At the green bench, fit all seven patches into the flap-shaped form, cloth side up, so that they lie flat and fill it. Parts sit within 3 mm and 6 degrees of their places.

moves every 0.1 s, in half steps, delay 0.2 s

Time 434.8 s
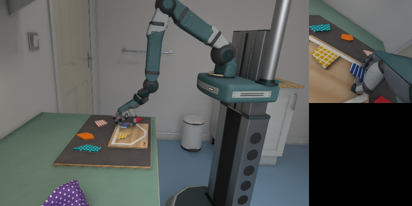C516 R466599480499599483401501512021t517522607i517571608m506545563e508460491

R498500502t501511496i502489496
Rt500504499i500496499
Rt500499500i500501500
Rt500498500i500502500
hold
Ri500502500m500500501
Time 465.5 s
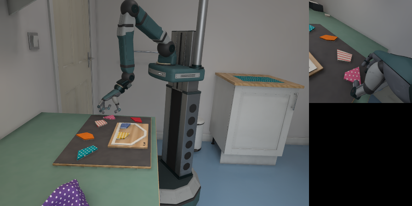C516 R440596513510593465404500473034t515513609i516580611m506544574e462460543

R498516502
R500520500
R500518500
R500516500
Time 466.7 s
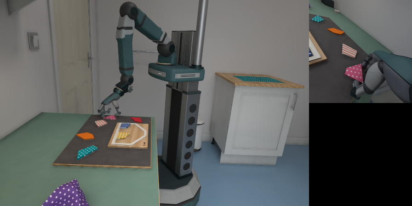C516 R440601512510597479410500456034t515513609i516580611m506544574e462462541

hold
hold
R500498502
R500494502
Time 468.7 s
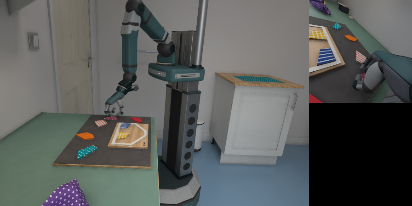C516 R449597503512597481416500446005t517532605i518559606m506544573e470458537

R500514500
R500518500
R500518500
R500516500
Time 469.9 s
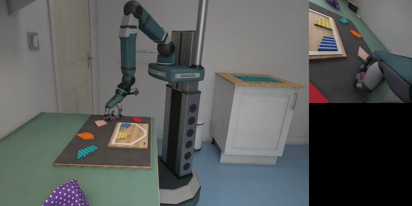C516 R447602506505600494426500433006t517532606i518562608m506544574e467462536

R491500514513482512500
R490498512511480512500
R490498512511480512500
R490500512511482512500
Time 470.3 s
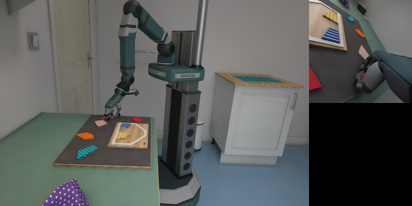C516 R445602510497600502435500424006t517532606i518562608m506544574e466461538

R490500512509482512500
R488500513509482514500
R490500512509482514500
R494500509506488509500
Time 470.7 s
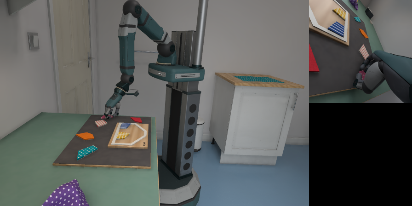C516 R442601512487599508446500416006t517532606i518562608m506544574e465461538

hold
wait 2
R502498498
R502496498
R502490500
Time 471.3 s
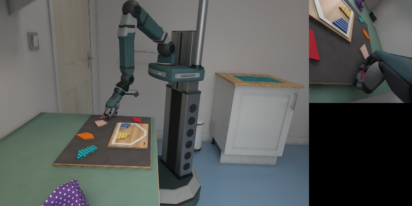C516 R441601513482598510451500413006t517532606i518562608m506544574e465461539

R500484500
R500478500
R500476500498502500500t499494501i499506500
R498476500493512495500t499484503i498517501
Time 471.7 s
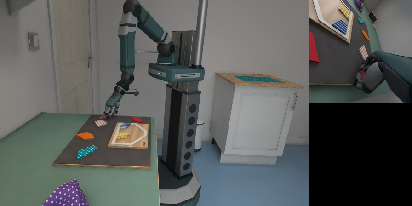C516 R441599513483598510451500413006t517532606i518562608m506544574e467458540

R495478505483526489500t497482509i498520508
R490476508472546482500t498485507
R486476511460560478500t497492504
R484482514456566475500t499496501
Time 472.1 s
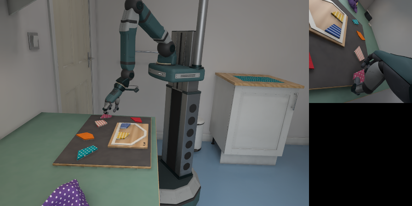C516 R441594513488599504440496420032t515516613i516581614m506544574e467454543

R484490514453566473500
R484498514451564474500t501499500
R486504513449562474500t501500500
R489514515452558476500
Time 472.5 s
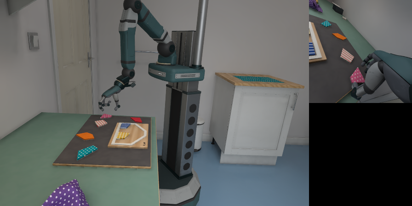C516 R439591515502596473409491459039t514510615i516584616m506544574e464456546

R489518515454552477500
R490520510466538483500
R493516508477524489500
R497510505489512494500
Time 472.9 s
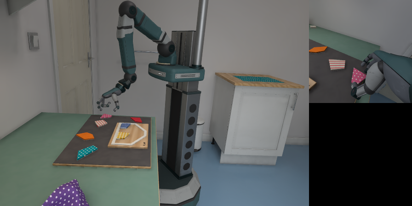C516 R436593516501582442400501499039t515510615i516584616m506544574e457465544

hold
hold
R500500500
hold
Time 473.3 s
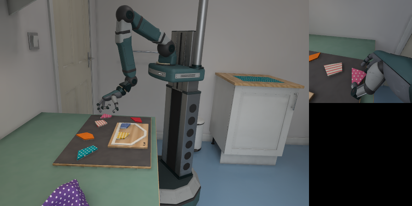C516 R436594516500577436400505507039t515510615i516584616m506544574e456467544

hold
R500508500
R500518500
R500522500
R500520502
R500514502
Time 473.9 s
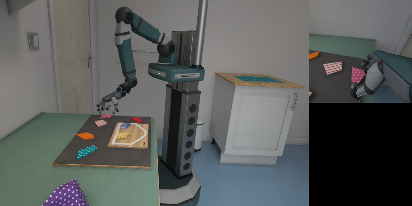C516 R436597516500577436400505506039t515510615i516584616m506544574e455470543

R500510500
R500506500
R500504500498500500500t500503497i500495493
R502506498495500503500t501505493
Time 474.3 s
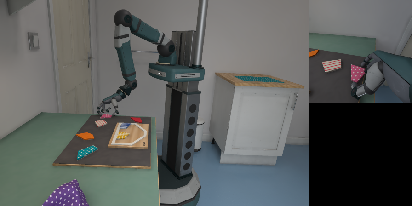C516 R436599516499577436400505507039t515510615i516583616m506544574e454472542

R501508496491500508500t501505493i500496493
R501508496493500506500t501504495i501496497
R501508494t501504498i501496499
Rt500503499i500498499
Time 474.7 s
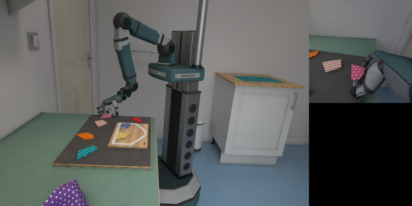C516 R436601516496574433400501507030t516515607i516577607m506544574e453477541

Rt499504499i500497499m500500498
Rt499505499i500495499m500500497
Rt499506499i501494499m500500497
Rm500500497
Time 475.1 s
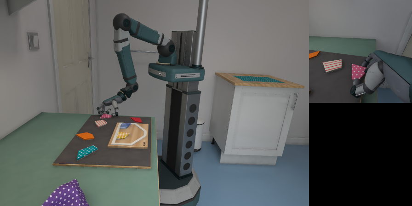C516 R436601515496574433400501507029t517516607i516577607m506544572e453477540

hold
Rt499508498i501492498m500500497
R500504498508494498500
R499504496518488498500
R499502496526484498500t499509498i501490498m500500498
R499502496529480500500
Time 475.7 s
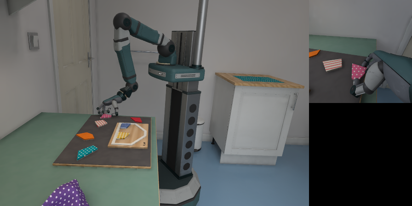C516 R436601515499578437400501503029t518517607i516577607m506544568e453475541

R499502496529478500500t498511497i501489498m500500498
R499502496529476502500
R499502494529472504500
R501504496529470504500t497512497i502488497m500500499
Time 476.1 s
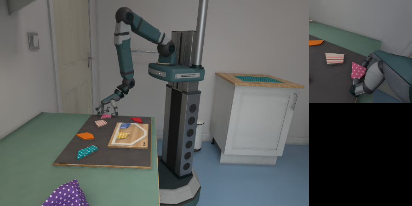C516 R436601516506589454401501488029t518517608i516577607m506544566e456468543

R501504496528468506500
R501504496528466508500t497513496i502486496m500500499
R501504496528464508500
R502504498527462511500t497515496i502485496m500501498
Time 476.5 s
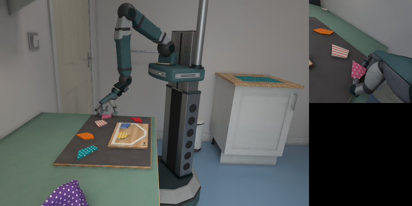C516 R436601516510596475406501467029t519517607i516577607m506544565e459463544

R503504495525460513500
R503504495526458515500
R503504497524458515500
R503504497522458518500
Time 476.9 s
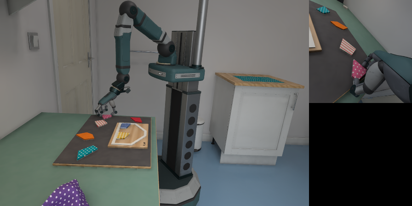C516 R435601516505600495418501443029t518517608i516578607m506545563e461461543

R503504497521458520500
R506504499521458520500
R506504499519458523500
R504504499517462521500
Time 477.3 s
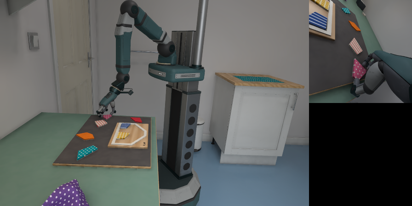C516 R435601516490599509438501422029t517517608i516578607m506545563e462461542

R504498499511476514500
R502488502
R500480502i503484494m500500499
R502476500500498500500
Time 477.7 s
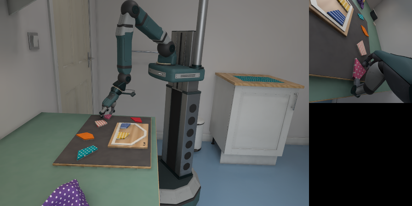C516 R435600516478597513453502412029t515517608i516578608m506545563e463460542

R514474489500494502500
R529472473500486502500
R550468455503476503500
R565466441503468505500
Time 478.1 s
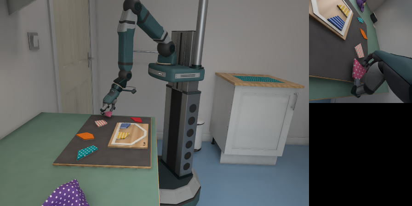C516 R438595513476596512457501410029t515517608i517578608m506545562e468455542

R576472435502466508500
R578480432501464506500
R579490430501464506500
R579498430499466506500
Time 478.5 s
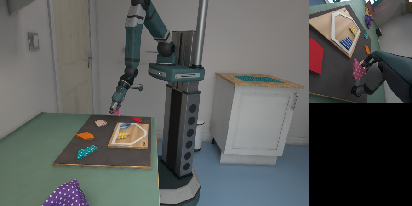C516 R452589501469595508480502402029t515517608i517578608m506545562e479450538

R581510430499466506500
R578518434499468506500
R564522445499474506500
R549522461499480504500
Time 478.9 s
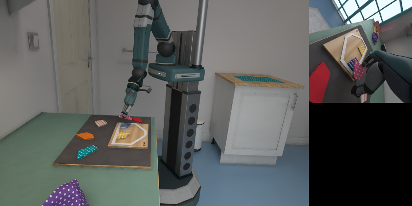C516 R467590487463593500504502400029t515517608i517578608m506545562e488453530

R530516477
R518508488500494500500
hold
R503500497t502515495i502484495
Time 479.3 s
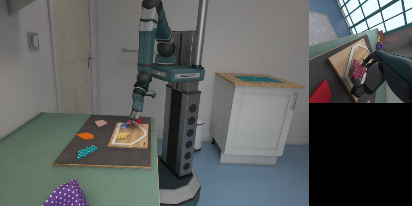C516 R474593481462592497513502401029t515517608i517578608m506545562e492456526

hold
hold
R499504496499508494500
R496508493499514488500
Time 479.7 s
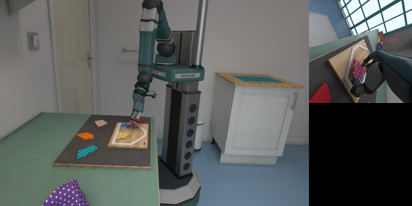C516 R474593480462592496514502401029t517517608i517578608m506545562e492456526

R497510495500512490500
R498512498
R500514500
R500516500
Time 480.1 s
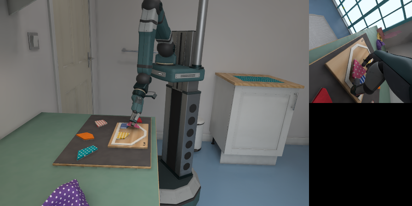C516 R474596479467594499507501400029t517518608i517578608m506545562e491458525

R500512500
R500510502
Rt501511496i501490497
Rt501508498i501494499
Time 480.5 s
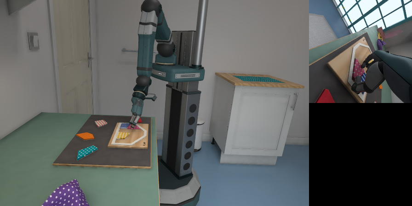C516 R474598479467594498507501400010t517530604i518563603m506545562e491460523

Rt500495503i499500505m500498512
Rt500495504i499500505
Rt500498503i500499504m500500509
Ri500498502
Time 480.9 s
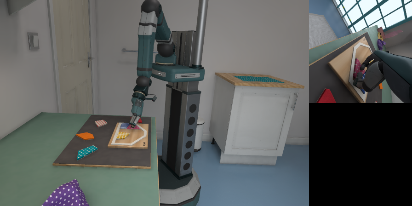C516 R474598480467594498507501400005t518531605i518559606m506543572e491460523

R500500500t500504500i500497501
Rt500505500i500496501
Ri500496501
Rt500503500i501496500
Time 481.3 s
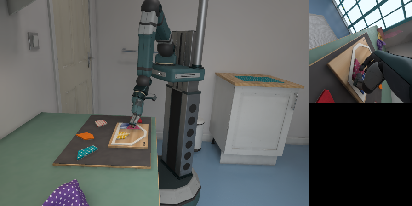C516 R474598479467594498507501400000t518535606i519556607m506544574e491460523

Rt500502500i501496500
Rt500499500i500499500
R501496504507494503500t499487500i497519500
R500486510519486504500t497479502i495533499
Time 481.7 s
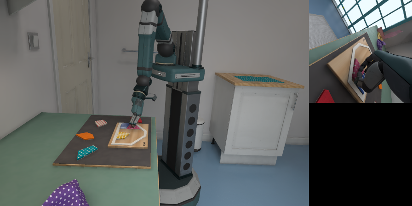C516 R474598479467594498507501400000t518537606i519552607m506544574e491460523

R501476516536474507500i496529499
R505470523553460507500t499489501i499511500
R506470529560450504500i500499501
R507474531561446499500i500496502
